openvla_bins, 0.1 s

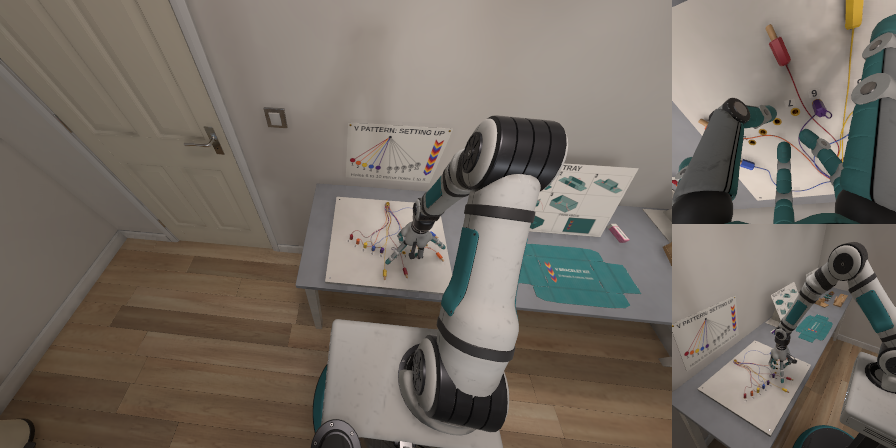R 294 94 954, 6 55 83, -25 -80 55, 39, tips 0 -28 147, 112 -36 130, 16 22 147, -16 22 147, -112 -37 129. Base. Camera 1703, 0 -59 -81

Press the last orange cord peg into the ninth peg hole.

146 129 128 124 125 125 62 128 128 128 128 128 128 128 128 128 128 128 128 128 128 128 128 128 128
